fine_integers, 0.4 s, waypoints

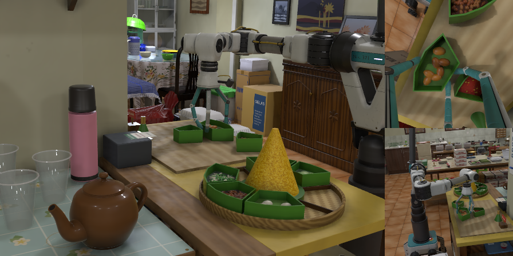R 407 -404 47, 1 0 -100, 100 -5 1, 68, tips 0 -83 197, 16 8 199, -18 8 199. Base. Camera 1340 880 463, -54 -80 -25, -83 56 3
40691,-40375,4709,22734,21593,48,6785,0,-8291,19673,1572,833,19888,-1849,831,19879,0,0,0

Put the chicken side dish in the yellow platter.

40943,-38892,9810,22775,21632,-68,5323,0,-6582,19951,536,-482,19379,-800,-459,19393,4,31,2
